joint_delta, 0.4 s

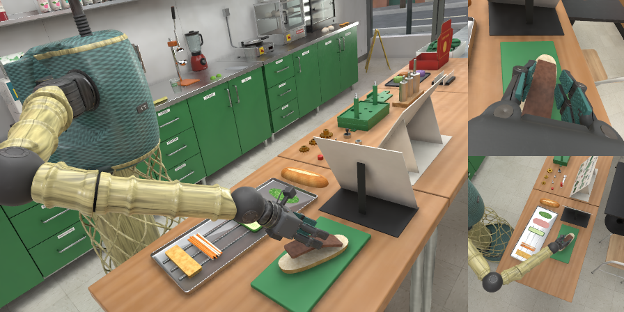R joints 88 54 66 93 98 20 -14, 878 -254 99, 51 50 -70, 71 -71 0, 46. Torso joints 798. Base. Camera 1084 -944 708, -45 78 -43, 89 41 -19

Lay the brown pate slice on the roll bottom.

R492497499495499493497499
